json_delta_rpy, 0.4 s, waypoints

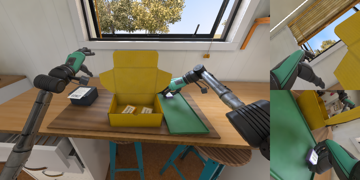R 703 -221 36, 41 13 -90, -19 98 6, 45, tips 15 15 125, 21 74 126, 4 75 126, -13 72 122, -28 75 109. L 662 222 250, 87 -15 -47, -46 7 -88, 96, tips 15 8 124, 21 -102 125, 4 -103 125, -13 -103 122, -27 -99 105. Base. Head 0 22. Camera 160 0 398, 86 0 -51, 0 -100 0

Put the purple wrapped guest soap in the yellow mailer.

{"right": {"position": {"x": 0.4, "y": -0.3, "z": 2.2}, "grip": 0.29, "thumb": {"thumb_x": 1.0, "thumb_y": 12.0, "thumb_z": -2.0}, "index": {"index_x": 0.1, "index_y": -4.3, "index_z": -1.4}, "middle": {"middle_x": 0.0, "middle_y": -3.9, "middle_z": -1.3}, "ring": {"ring_x": 0.0, "ring_y": -4.2, "ring_z": 0.0}, "little": {"little_x": 0.5, "little_y": -3.9, "little_z": -0.1}}, "left": {"position": {"x": 0.0, "y": -0.2, "z": 0.0}, "thumb": {"thumb_x": 0.1, "thumb_y": 0.4, "thumb_z": 0.2}, "index": {"index_x": -0.1, "index_y": -0.2, "index_z": 0.1}, "ring": {"ring_x": -0.1, "ring_y": 0.0, "ring_z": 0.0}, "little": {"little_x": -0.8, "little_y": -3.1, "little_z": -1.7}}, "base": {"forward": 0.1, "left": 0.1, "turn_left": 0.0}, "head": {"pan": -0.1, "tilt": 0.1}}
